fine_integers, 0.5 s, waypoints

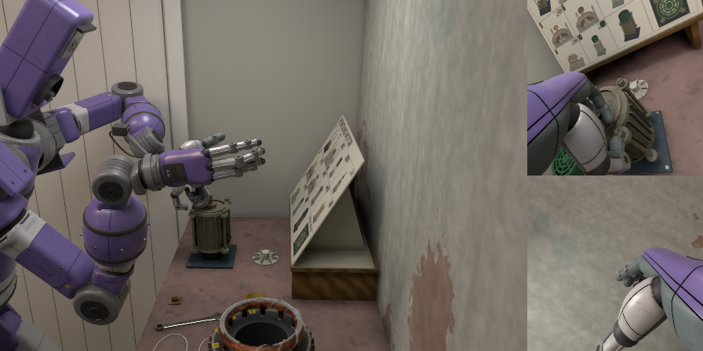R 545 -237 489, 83 53 17, 52 -85 10, 96, tips 15 -12 123, 21 106 124, 4 106 125, -13 107 122. L 430 193 169, 0 0 -100, -97 -25 0, 11, tips 18 -29 106, 18 -65 107, 7 -43 74, -10 -41 66. Base. Camera 525 -1099 747, 7 93 -35, 100 -8 0
54493,-23693,48901,-17198,-5910,-21099,9600,1498,-1206,12306,2110,10566,12423,397,10634,12532,-1253,10670,12162,42973,19292,16857,-24819,19194,9,1053,1793,-2863,10621,1752,-6501,10738,656,-4331,7424,-1012,-4067,6562,0,0,0

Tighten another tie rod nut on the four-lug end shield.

54477,-23737,48914,-17167,-5940,-21135,9600,1492,-1200,12307,2112,10562,12425,393,10631,12533,-1256,10666,12164,43038,19194,16346,-24680,19381,11,353,1793,-3363,10621,1852,-6101,10738,654,-4350,7370,-1015,-4081,6509,3,-2,-1
